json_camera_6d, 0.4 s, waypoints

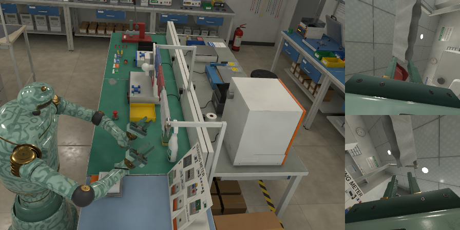R -109 157 1419, 73 -59 -34, -67 -54 -51, 27. L -134 29 1578, 68 -56 -47, 73 44 53, 29. Base. Camera 2107, 9 -81 -58
{"right": {"position": [-0.109, 0.157, 1.419], "rotation": [-0.122, -0.602, 0.789, -0.670, -0.537, -0.513], "gripper": 0.027}, "left": {"position": [-0.134, 0.029, 1.578], "rotation": [0.088, 0.702, -0.707, 0.730, 0.438, 0.525], "gripper": 0.029}, "base": [0.000, 0.000, 0.000]}

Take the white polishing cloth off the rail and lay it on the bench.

{"right": {"position": [-0.098, 0.143, 1.419], "rotation": [-0.124, -0.597, 0.793, -0.753, -0.464, -0.467], "gripper": 0.027}, "left": {"position": [-0.121, 0.024, 1.590], "rotation": [0.103, 0.591, -0.800, 0.759, 0.474, 0.447], "gripper": 0.029}, "base": [0.000, 0.000, 0.000]}
